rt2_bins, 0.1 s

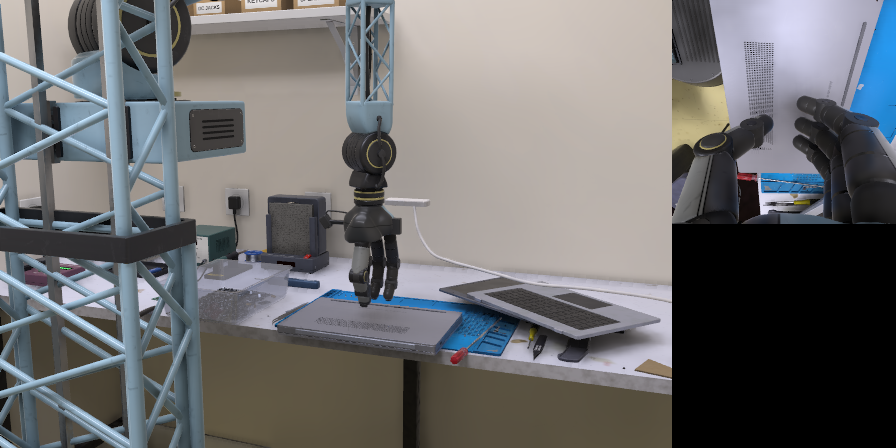R 496 -200 82, 2 0 -100, 100 0 2, 28, tips 0 -26 176, 30 25 178, 0 25 178, -30 25 178. Camera -780 -683 458, 90 39 -17, 40 -92 -1

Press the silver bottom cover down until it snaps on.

0 125 127 134 128 126 128 187 128 125 128 128 130 128 128 131 128 128 131 128
